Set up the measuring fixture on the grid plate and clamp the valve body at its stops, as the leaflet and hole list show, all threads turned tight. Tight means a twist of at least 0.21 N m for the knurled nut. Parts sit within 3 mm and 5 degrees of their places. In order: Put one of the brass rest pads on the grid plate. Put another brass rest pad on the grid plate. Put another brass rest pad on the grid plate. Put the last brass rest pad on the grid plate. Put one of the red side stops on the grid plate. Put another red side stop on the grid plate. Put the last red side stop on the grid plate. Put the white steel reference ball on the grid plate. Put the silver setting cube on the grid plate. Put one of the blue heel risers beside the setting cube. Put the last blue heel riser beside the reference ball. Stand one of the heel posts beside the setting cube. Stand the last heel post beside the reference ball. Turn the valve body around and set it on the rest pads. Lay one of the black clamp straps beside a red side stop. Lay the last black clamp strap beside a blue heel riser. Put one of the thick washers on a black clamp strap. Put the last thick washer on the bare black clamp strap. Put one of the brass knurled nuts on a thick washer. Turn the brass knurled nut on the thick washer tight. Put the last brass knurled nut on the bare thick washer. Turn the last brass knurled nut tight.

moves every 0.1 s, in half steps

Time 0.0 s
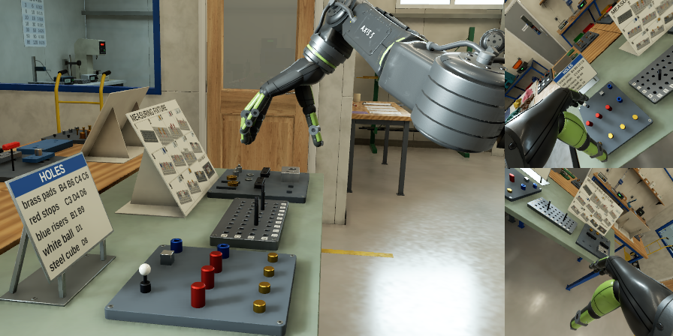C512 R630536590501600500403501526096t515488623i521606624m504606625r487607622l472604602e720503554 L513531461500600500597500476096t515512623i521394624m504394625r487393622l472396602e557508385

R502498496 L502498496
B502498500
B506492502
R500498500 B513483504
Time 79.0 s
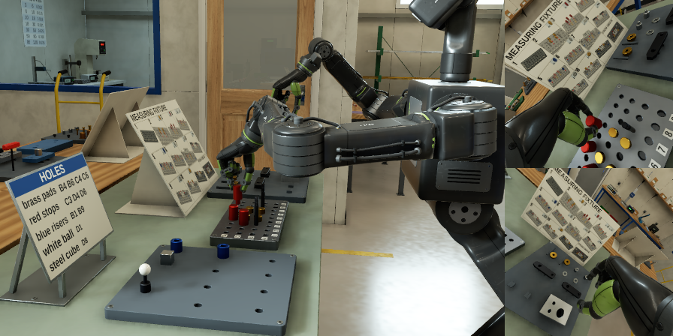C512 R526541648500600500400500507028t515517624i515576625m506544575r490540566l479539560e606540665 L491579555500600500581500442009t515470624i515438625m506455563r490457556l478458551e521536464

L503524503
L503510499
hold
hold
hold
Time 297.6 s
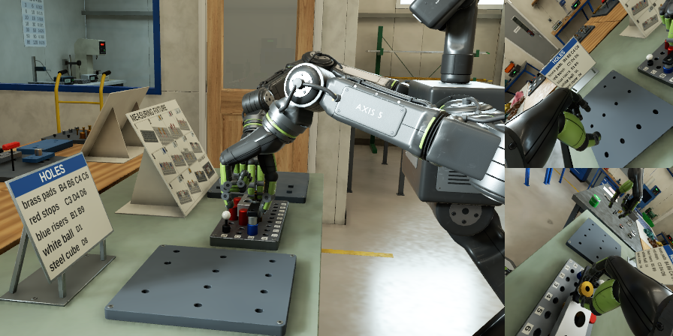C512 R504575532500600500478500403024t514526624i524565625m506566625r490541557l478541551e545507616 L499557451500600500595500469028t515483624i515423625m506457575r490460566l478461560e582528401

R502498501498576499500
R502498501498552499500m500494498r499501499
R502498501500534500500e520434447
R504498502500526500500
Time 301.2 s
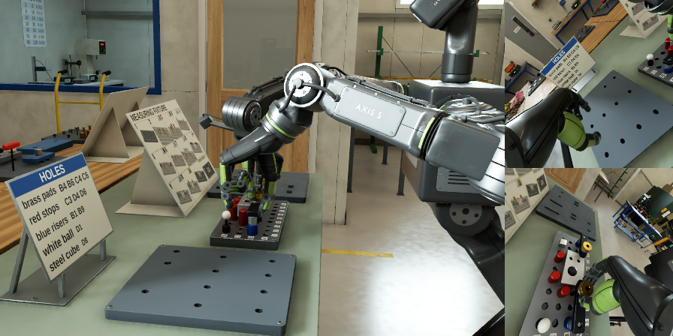C512 R504575532500600500550500587024t516527624i524566626m506566625r490543556l478542551e541514564 L499557451500600500595500469028t515483624i515423625m506457575r490460566l478461560e581528401

R502498501500510500500
R502498501
Rt501513497
hold
Rt500511497i499493498m500494498
R503498503500498500500t500504499i500497499m500498499
R503498503500494500500t500499500i500501500m500501500
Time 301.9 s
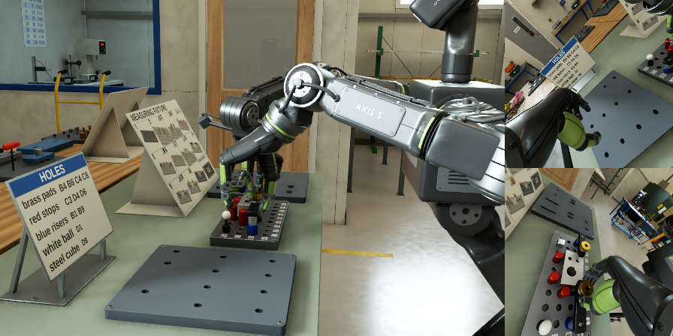C512 R504575532500600500552500586025t515526624i524566625m506566625r490543556l478542551e542513562 L498557451500600500595500469028t515483624i515423625m506457575r490460566l478461560e581528401

R503498503500476500500t500497500i500503500m500503500e498502510
R503498503500452500500t500496500i500504500m500504500e492504523
R505498503501424498500e487514542
R504498502500402500500i500503500r500499502l500499501e484516559
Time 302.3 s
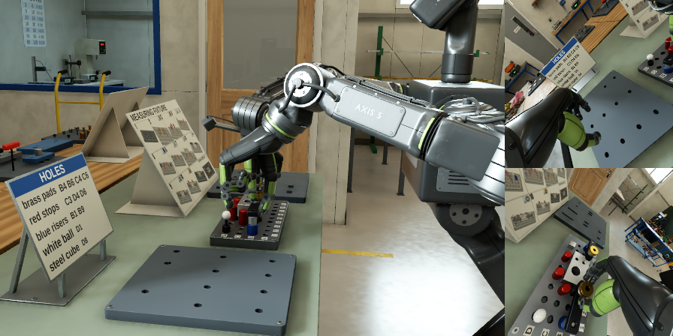C512 R504575532501600500520499598033t515523624i524570625m506570625r490543556l478542551e540514568 L498557451500600500595500469028t515483624i515423625m506457575r490460566l478461560e581528401

R502498501499390502500l501498503e487508567
R502496501499388502500r500498506l501497504e492500571
R504496500500388500500m500501500r500499504l501499505
R504498502500388500500i500499500e499500583
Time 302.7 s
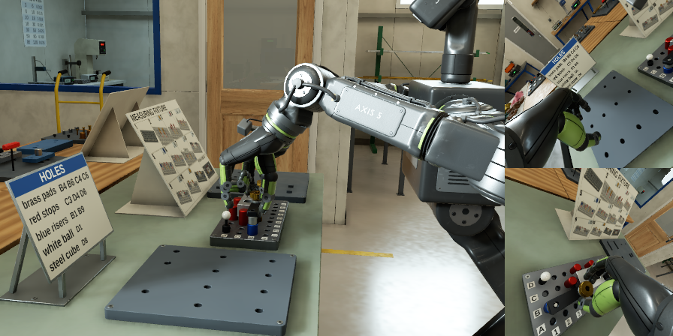C512 R504575532500600500441501581035t515522624i524572625m506571625r490541561l479539556e538514585 L498557451500600500595500469028t515483624i515423625m506457575r490460566l478461560e581528401

R504498502500388500500r500500502l500500503
R504498502500388500500r500500502e510512597
R504498502500388500500r500500502l500500502
R503500503500386500500r500500502
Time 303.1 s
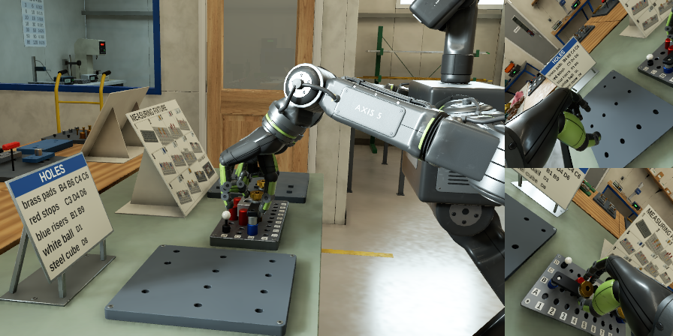C512 R504575532501600500400501510034t515522624i524571625m506572625r490541564l478539559e539516605 L498557451500600500595500469028t515483624i515423625m506457575r490460566l478461560e581528401

R503498503500394500500r500500502e526510582
R501498503500402500500
R502498501498408499500
R502498501498416499500
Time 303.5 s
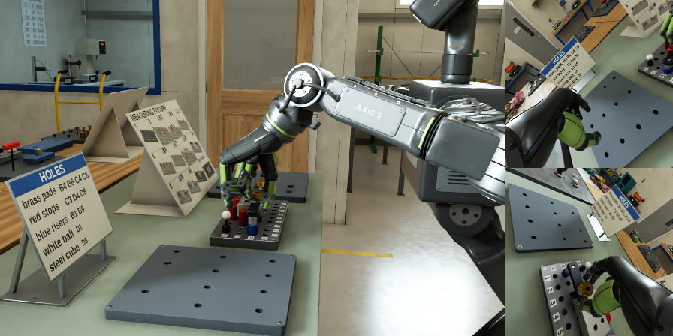C512 R504575532500600501421501439034t515522624i524571625m506572625r490541566l478539560e544519620 L498557451500600500595500469028t515483624i515423625m506457575r490460566l478461560e581528401

R499498502498422499500
R499498502499424497500
R499498502498422499500
R501498503500422500500
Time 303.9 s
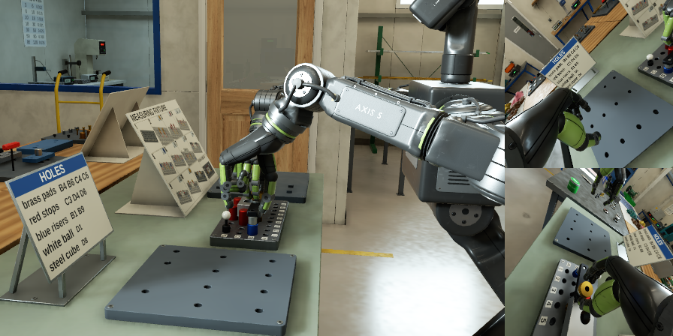C512 R504575533501600500467501406034t515522624i524571625m506572625r490541566l478539560e544526622 L498557451500600500595500469028t515483624i515423625m506457575r490460566l478461560e581528401

R502500501500414500500
R502498501500406500500
R502500501500398500500
R502498501499392502500
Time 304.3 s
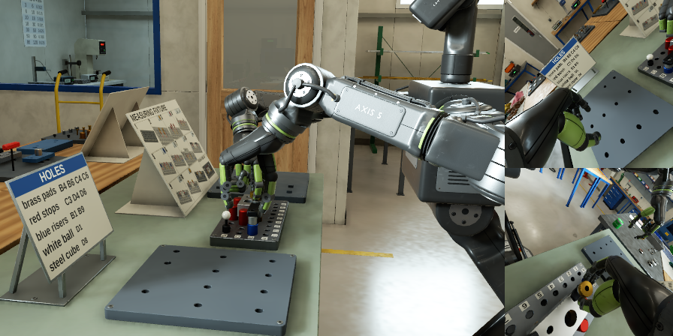C512 R503575533501600500534500406034t515522624i524571625m506572625r490541566l478539560e540533610 L498557451500600500595500469028t515483624i515423625m506457575r490460566l478461560e581528401

R504500502500386500500e475490381
R504500502502386501500e481464368
R504496502502398501500e493454376 Le500498500
R503494503502426501500
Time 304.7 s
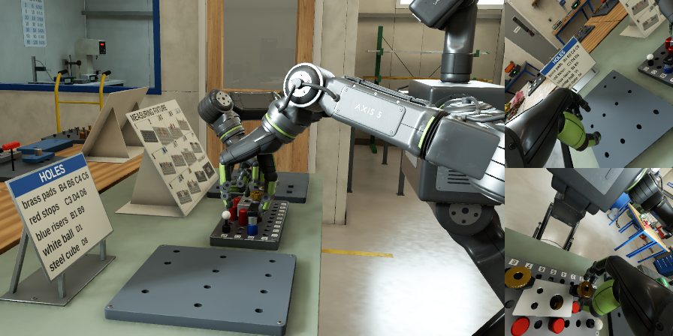C512 R504575532501600499592498460034t515522624i524571625m506572625r490541566l478539560e536528585 L498557451500600500595500469028t515483624i515423625m506457575r490460566l478461560e582528401

R502498505504446502500
R502500505503454503500e506484439
R503500503501454503500e509466438
R503498503502454501500e516458432
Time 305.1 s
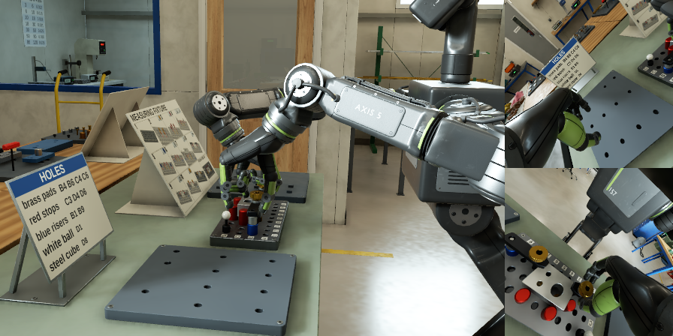C512 R504576533501600500600499497034t515522624i524571625m506572625r490541566l478539560e538524572 L498557451500600500595500469028t515483624i515423625m506457575r490460566l478461560e581528401

R504496502502456501500e520460432
R503496503499460502500e514474449
R504498506499470502500
R506500507500480500500
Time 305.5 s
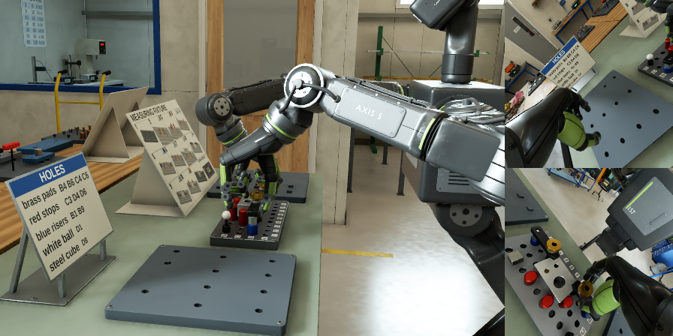C512 R504575532500600500597500526034t515522624i524571625m506572625r490541566l478539560e541517563 L499557451500600500595500469028t515483624i515423625m506457575r490460566l478461560e581528401

R505498504500490500500
hold
hold
hold
